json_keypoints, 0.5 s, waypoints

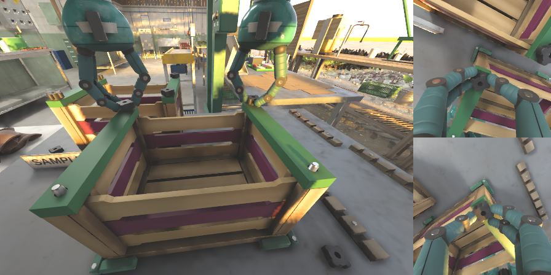R 498 -28 192, 0 0 -100, -26 -97 0, 19, tips 0 -17 145, 12 21 146, -12 16 146. L 434 229 191, 0 0 -100, 59 -81 0, 18, tips 0 17 145, 12 -16 146, -12 -22 146. Base. Head 10 36. Camera 194 16 297, 79 14 -59, 18 -98 0
{"right": {"points": [498.2, -28.7, 311.9, 503.1, -9.6, 191.9, 493.1, -46.9, 191.8], "thumb": [0.0, -17.1, 144.8], "index": [11.5, 20.9, 146.2], "middle": [-11.5, 16.4, 145.6]}, "left": {"points": [433.9, 228.7, 310.8, 445.4, 213.4, 190.8, 422.9, 244.0, 190.8], "thumb": [0.0, 16.5, 144.8], "index": [11.5, -15.5, 145.7], "middle": [-11.5, -21.6, 146.2]}, "base": [0.0, 0.0, 0.000], "head": [0.180, 0.634]}

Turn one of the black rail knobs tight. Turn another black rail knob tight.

{"right": {"points": [504.1, -25.4, 311.7, 521.4, -20.7, 191.6, 485.6, -27.4, 191.7], "thumb": [0.0, -15.8, 145.0], "index": [11.5, 18.4, 145.4], "middle": [-11.5, 17.1, 146.6]}, "left": {"points": [434.2, 221.5, 310.7, 426.3, 206.4, 190.7, 442.5, 237.1, 190.8], "thumb": [0.0, 14.2, 143.5], "index": [11.5, -14.8, 144.9], "middle": [-11.5, -19.1, 145.3]}}
